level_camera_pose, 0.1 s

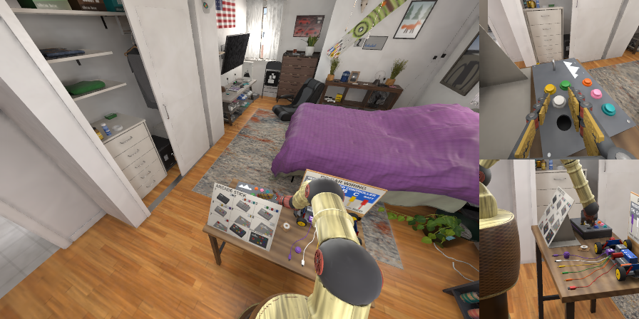R 138 937 661, -68 55 49, 58 -1 81, 41. Base. Camera 1021, 0 66 76, 100 0 0
R534734415432555549558499581041 B500500500

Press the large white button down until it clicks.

R534734415432555549558499581048
